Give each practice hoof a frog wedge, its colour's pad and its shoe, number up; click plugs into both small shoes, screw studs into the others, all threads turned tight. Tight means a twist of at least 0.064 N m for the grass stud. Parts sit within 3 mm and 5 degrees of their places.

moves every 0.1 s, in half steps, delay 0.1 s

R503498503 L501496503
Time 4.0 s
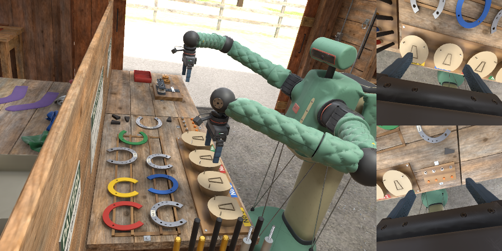C526 R514631658500600500481500598110e579595765 L543648490500600500481500598110e658609440

L501496503 B501498500
B505493500
B510487500
B515480501
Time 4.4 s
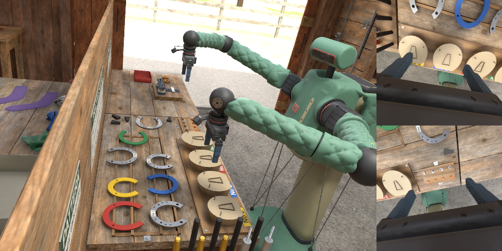C526 R513631659500600501481499598110e578595767 L542648492500600500481500598110e657610441

B520474501
R499500504 B524468500
B527464500
B530461501
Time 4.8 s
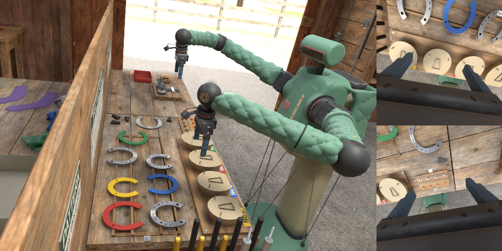C526 R501632669500600500481500598110e568595775 L530648502500600500481500598110e647609450

B531459501
B532458500
B532458500
B531459500
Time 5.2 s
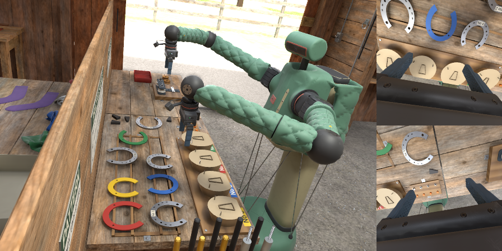C526 R487632681500600500480500598110e552595789 L517648514500600500480500598110e632610464

B528463500
B525467500
B522471501
B517477501
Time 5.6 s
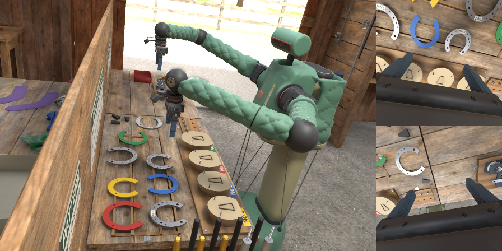C526 R470632696500600500480500598110e537595802 L500648529500600500480500598110e617609477

B512483500
B508490500
hold
hold
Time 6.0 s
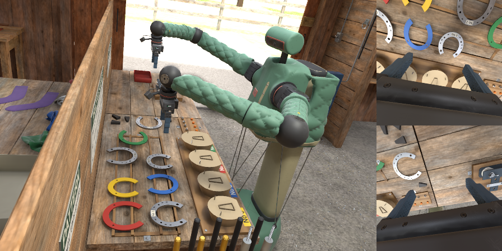C526 R464632701500600500480500598110e530595808 L495648534500600500480500598110e611609483

hold
hold
hold
hold
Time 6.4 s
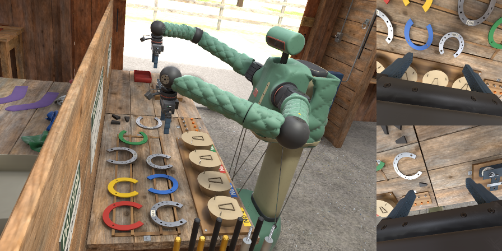C526 R465631700500600500480500598110e530595808 L495648533500600500480500598110e611610483

L501496503
hold
hold
hold
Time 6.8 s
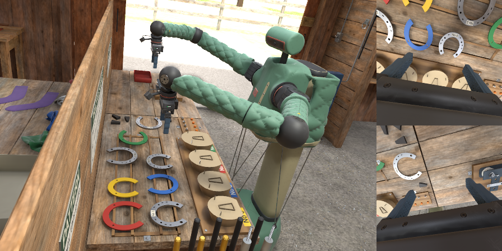C526 R465632700500600500480500598110e530595808 L495648533500600500480500598110e610610483

hold
L501498503
R501494503
R501488503e491494490 Le485496505
R504482501e491488490 Le488490504
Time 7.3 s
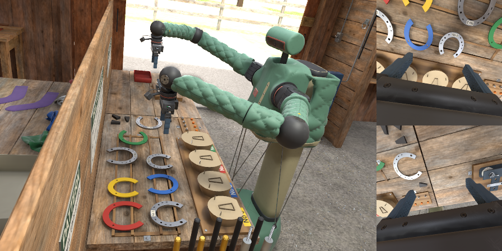C526 R465631700500600500480500598110e530595808 L495648533500600500480500598110e611610483

R504478501e491484490 Le488488504
R503476503e491482490 Le486490503
R501472503e491478490 Le486486503
R501470503e489476489 Le486482503
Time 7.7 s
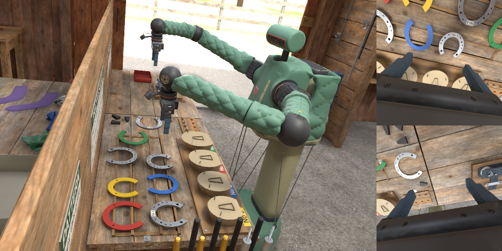C526 R465627700500600500480500598110e530591808 L495648533500600500480500598110e611607483

R502466501e489472489 Le486482503
R504462501e491468490 Le486480503
R504462501e492466488 L504500501e488478504
R503458503e492466488 Le486476503
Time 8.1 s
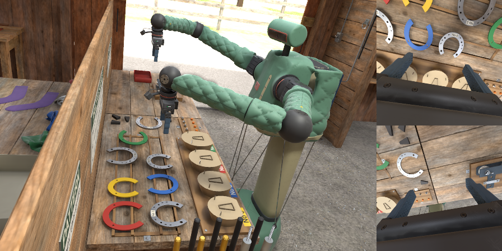C526 R465621700500600500480500598110e529584808 L495648533500600500480500598110e611602482

R501456503e490464487 Le485476505
R501452503e489462489 Le485476505
R503454503e489462489 Le485474505
R503452503e491458490 Le483472504
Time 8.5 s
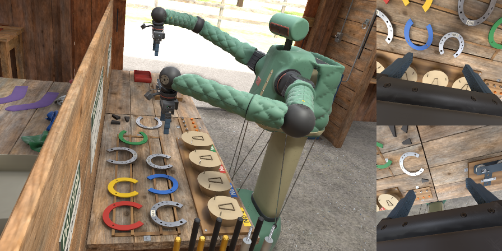C526 R465613700500600500480500598110e530575808 L495648533500600500480500598110e611597482

R501450503e490456487 Le483470504
R502452501e490458487 Le483472506
R504450501e490460487 Le483474506
R503452503e490462487 L501496503e483478506
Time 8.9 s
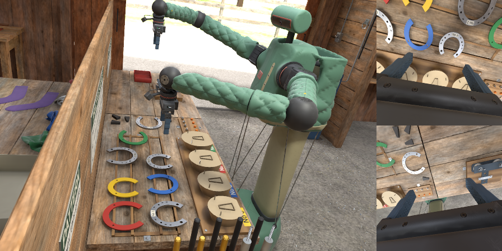C526 R465602700500600500480500598110e530565808 L495648533500600500480500598110e611590482

R501452503e490462487 Le483476506
R501456503e490462487 Le483476506
R503460503e489466489 Le483478506
R503460503e489464489 Le483474506
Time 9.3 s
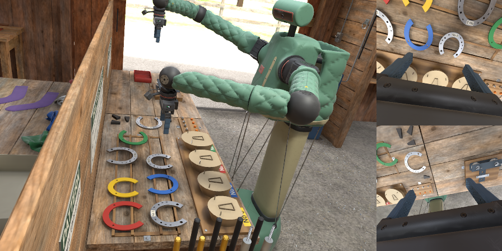C526 R464592700500600500480500598110e530557808 L495648533500600500480500598110e611584482

R504460501e489462489 Le480472507
R503464503e489464489 Le480474507
R503468503e489470489 Le480478507
R501470503e490476487 L501494503e482484508
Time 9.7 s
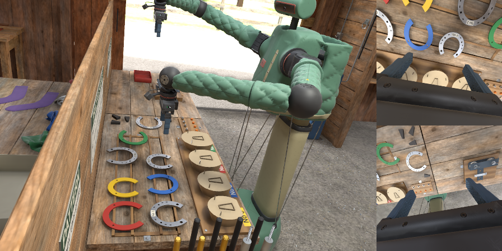C526 R465585700500600500480500598110e530548808 L495648533500600500480500598110e611578482

R501474503e490480487 Le482488508
R501478503e490484487
R504480501e488490487 L502494501
R504488501e490492487
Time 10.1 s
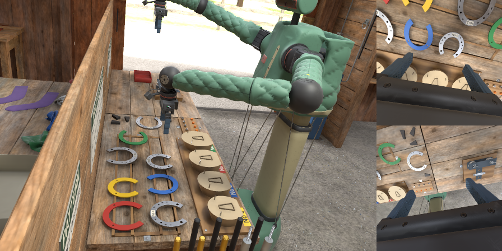C526 R464580700500600500480500598110e530543808 L495648533500600500480500598110e610574482

R503490503e490496487
hold
hold
L486504524500502504460
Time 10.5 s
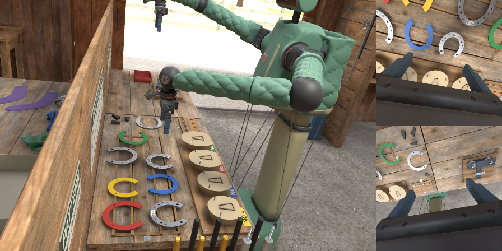C526 R465578700500600500480500598110e530542808 L495648533500600500480500598110e610574482

L470516548501504507460
L451530575501508509460
L436538591501510513470
L429542603502510516500e405524548
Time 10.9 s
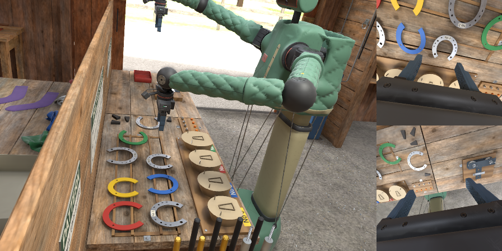C526 R465578700500600500480500598110e530542808 L489652541496600501483499599070e603576485

L428542605501510518500
L430542605501510518500
L431542602501510518500
L431542602500510517500
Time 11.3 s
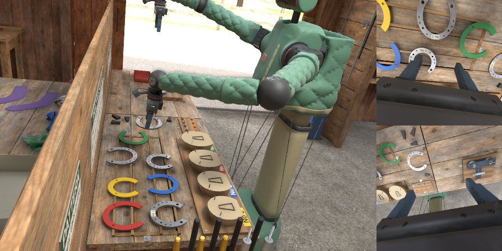C526 R464579700500600500480500598110e530542808 L473662563485599503491496600070e586581494

L428542605500510517500e408536573
L427544606500510517500e410538578
L427542602501510518500e416542580
L428542598500510517500e422542583
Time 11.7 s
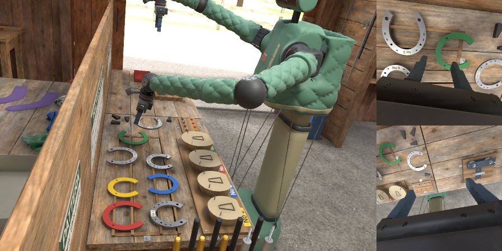C526 R465578700500600500480500598110e530541808 L457672585474596504499495600052e570587507

L429542601500510517500
L429540601500510517500
L429542601499510519500
L427542600499510519500
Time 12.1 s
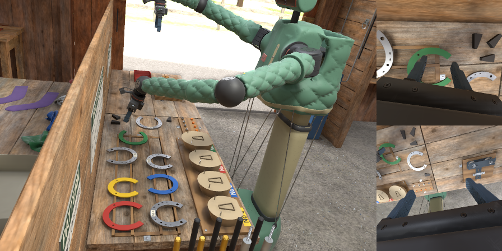C526 R464579701500600500480500598110e530541808 L442681606464593506507496600052e555595523

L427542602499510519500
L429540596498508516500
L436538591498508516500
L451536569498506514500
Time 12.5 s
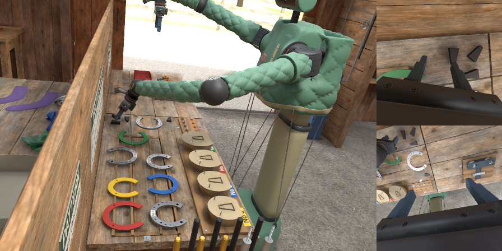C526 R464579701500600500480500598110e530541808 L426691627454588508514498599052e543603543

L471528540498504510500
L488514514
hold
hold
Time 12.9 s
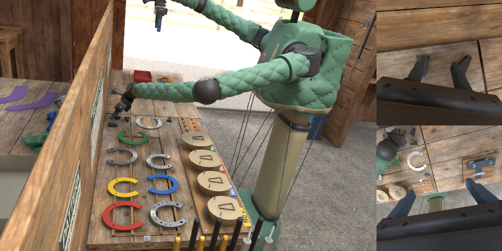C526 R464579701500600500480500598110e530541808 L418698638448585509517500598052e539608555

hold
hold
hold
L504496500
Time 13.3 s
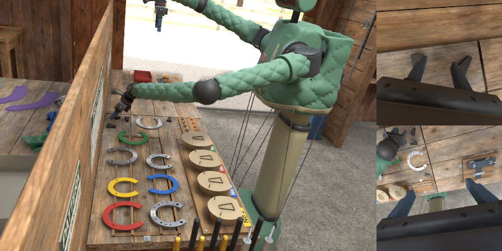C526 R465578701500600500480500598110e530541808 L418698638448585509517500598052e539608555

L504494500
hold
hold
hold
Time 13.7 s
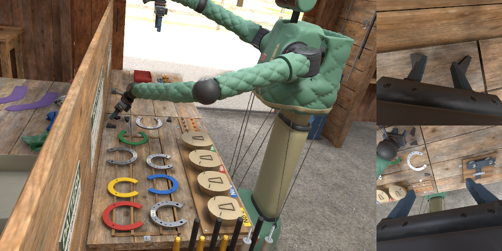C526 R464578701500600500480500598110e530541808 L418697638448585509517500598052e539608555

hold
L502494486501490496500
L499492470502478490500
L498490452500464485500
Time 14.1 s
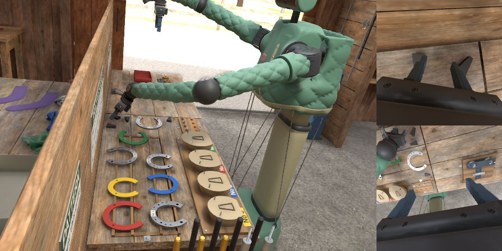C526 R465578701500600500480500598110e530541808 L418697636449586507513499599052e539608555

L496492447500456483500
L496500455500462485500
L499508470499476491500
L502506484500488496500
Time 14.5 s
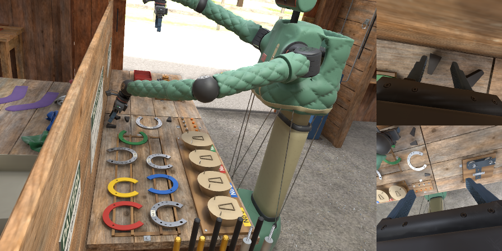C526 R465578701500600500480500598110e530541808 L417697627459591495486499599052e537607557

hold
hold
hold
L505514498
L505528498
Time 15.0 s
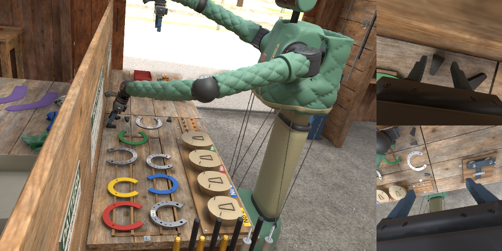C526 R465578701500600500480500598110e530541808 L417698626460591493483500598052e537607558

L504534500
L500526500
L503516499
hold
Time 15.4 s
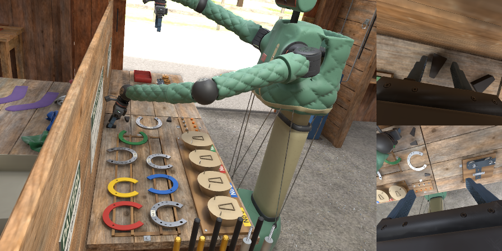C526 R464578701500600500480500598110e530541808 L417705626460591493483500599052e537611560

hold
L503494499499500502475
L503496499
L503496499500500500500
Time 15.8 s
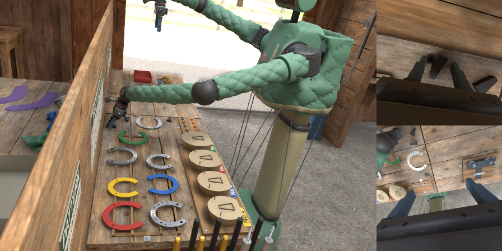C526 R465578701500600500480500598110e530541808 L417705626460591493483500599049e537611560

hold
hold
hold
L509468495503498499500
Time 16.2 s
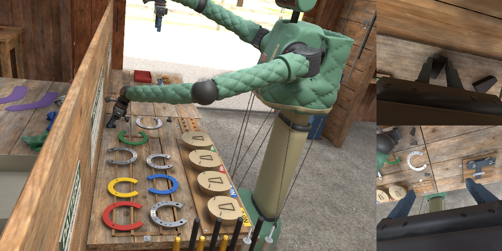C526 R464578701500600500480500598110e530541808 L417705626460591493483500599029e537611560

L519442486505490498500
L551438458513470494500
L587454429524450488500
L605470411529436486500
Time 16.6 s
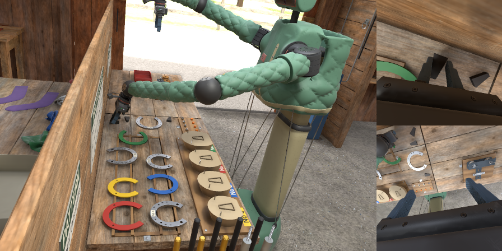C526 R464579701500600500480500598110e530541808 L424696620464593493468494595029e540607552

L613478407528430483500
L615484406527428481500
L614482408525426480500
L614484408521426480500
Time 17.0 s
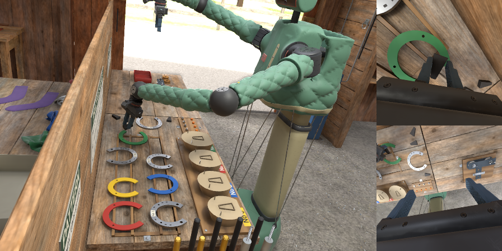C526 R465578700500600500480500598110e530541808 L446691601477597498426484566029e554607528

L615482406517426479500
L615482406515426478500
L614482408513426477500
L615482406511424478500e583494434
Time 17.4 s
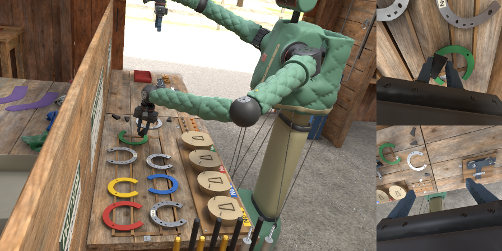C526 R465578701500600500480500598110e530541809 L470688583491600501402491517029e573607509

L615482406507424477500e583488438
L615482406505426476500e583488445
L612482409502426475500
L612482409500426474500
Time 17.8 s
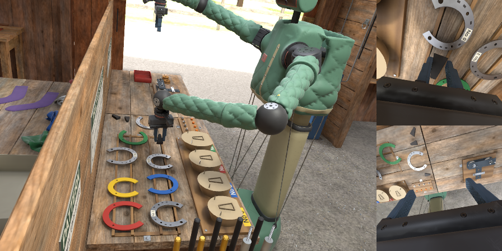C526 R465578700500600500480500598110e530541808 L493684563505600505407506464029e593604494

L617480407496424473500
L614482410494426472500
L612484409491426473500
L614488408488428471500
